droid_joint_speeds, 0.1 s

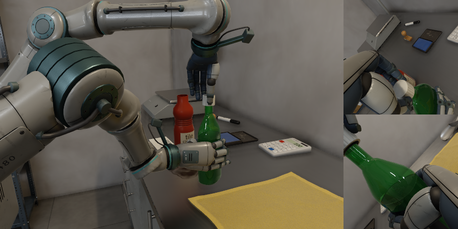R joints 126 -13 44 94 9 79 21, 624 166 103, 71 70 -11, 70 -71 0, 35, tips 15 25 121, 21 76 123, 4 74 122, -12 77 119, -29 100 99. L joints 146 -1 29 61 -13 -115 136, 605 146 236, 0 0 -100, -29 -96 1, 26, tips 14 -27 122, 21 -68 123, 4 -68 122, -12 -64 119, -27 -66 108. Torso joints 744. Camera 331 -469 374, 26 93 -26, 96 -28 -5

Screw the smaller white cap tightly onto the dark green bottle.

[0.00, 0.00, 0.00, 0.00, 0.00, 0.00, 0.00, 0.78, 0.000, 0.000, 0.000, 0.000, 0.000, 0.000, 0.000, 0.000, 0.000, 0.000, 0.000, 0.000, 0.000, 0.000, 0.000, 0.01, 0.01, 0.00, 0.05, -0.02, 0.04, 0.00, 0.88, 0.000, 0.000, 0.000, 0.000, 0.000, 0.000, 0.000, 0.000, 0.000, 0.000, 0.000, 0.000, 0.000, 0.000, 0.000, 0.000]
